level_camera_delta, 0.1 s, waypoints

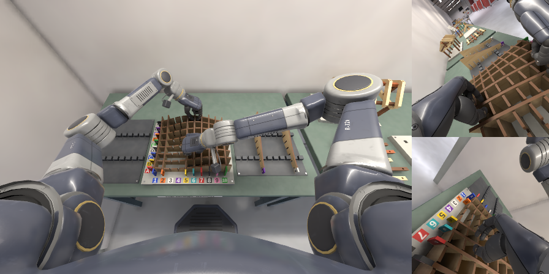R -55 548 272, 0 97 26, -100 0 0, 16, tips 15 32 124, 24 63 125, 6 62 125, -10 40 66, -21 39 60. L -55 535 454, 2 100 -5, -100 3 1, 5, tips 15 -33 124, 16 -61 125, 7 -44 72, -10 -39 64, -21 -39 58. Base. Head 0 57. Camera 664, 0 84 54, 100 0 0

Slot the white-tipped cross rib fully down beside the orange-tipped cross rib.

R506472502500500500499t500501500i500500500m500500500r500500499l500500500 L500471500500499500502t500502500i499498500m499500501r500500501l500500501 B500500500 E499499
